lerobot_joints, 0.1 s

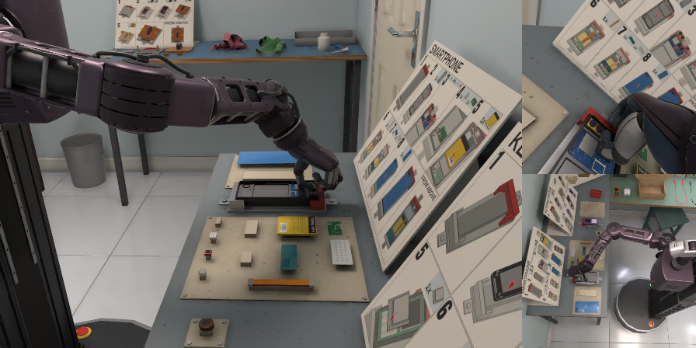R joints 81 20 -101 81 49 -61 73, 600 -15 823, -3 0 -100, 100 5 -3, 6, tips 14 25 90, 15 53 91, 5 36 63, -8 34 56, -18 33 50. Torso joints 612. Base. Camera 610 -838 1234, -13 90 -41, 99 12 -4
{"j1.pos": 81.4, "j2.pos": 20.0, "j3.pos": -100.6, "j4.pos": 80.8, "j5.pos": 49.0, "j6.pos": -60.7, "j7.pos": 73.0, "grip.pos": 8, "thumb_x.pos": 14.2, "thumb_y.pos": 25.5, "thumb_z.pos": 90.2, "index_x.pos": 14.8, "index_y.pos": 52.8, "index_z.pos": 91.1, "middle_x.pos": 5.4, "middle_y.pos": 36.3, "middle_z.pos": 62.6, "ring_x.pos": -8.3, "ring_y.pos": 33.7, "ring_z.pos": 56.0, "little_x.pos": -18.3, "little_y.pos": 32.8, "little_z.pos": 50.5, "t1.pos": 612.3, "forward.pos": 0.0, "left.pos": 0.0, "turn_left.pos": 0.0}

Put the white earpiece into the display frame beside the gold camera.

{"j1.pos": 82.2, "j2.pos": 21.6, "j3.pos": -100.4, "j4.pos": 84.0, "j5.pos": 49.1, "j6.pos": -62.1, "j7.pos": 73.8, "grip.pos": 8, "thumb_x.pos": 14.3, "thumb_y.pos": 25.3, "thumb_z.pos": 90.2, "index_x.pos": 14.4, "index_y.pos": 52.9, "index_z.pos": 91.1, "middle_x.pos": 5.3, "middle_y.pos": 36.3, "middle_z.pos": 62.6, "ring_x.pos": -8.3, "ring_y.pos": 33.7, "ring_z.pos": 56.1, "little_x.pos": -18.2, "little_y.pos": 32.8, "little_z.pos": 50.6, "t1.pos": 612.4, "forward.pos": 0.0, "left.pos": 0.2, "turn_left.pos": 0.0}
